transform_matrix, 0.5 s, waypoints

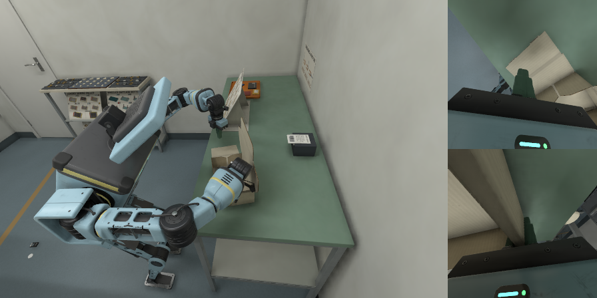R 509 -41 30, -39 -10 -92, 21 -98 2, 9. L 459 355 100, 0 1 -100, 73 -69 0, 0. Base. Camera 622 -586 802, -12 76 -64, 99 8 -8
right matrix: 0.897 0.209 -0.389 0.509 0.184 -0.978 -0.103 -0.041 -0.402 0.021 -0.915 0.030; gripper: 0.009
left matrix: 0.686 0.728 0.002 0.459 0.728 -0.686 0.006 0.355 0.005 -0.003 -1.000 0.100; gripper: 0.000
base: 0.000 0.000 0.000

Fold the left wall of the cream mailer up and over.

right matrix: 0.887 0.203 -0.414 0.507 0.165 -0.978 -0.125 -0.040 -0.431 0.043 -0.901 0.016; gripper: 0.006
left matrix: 0.901 0.434 -0.004 0.462 0.434 -0.901 0.002 0.388 -0.002 -0.003 -1.000 0.067
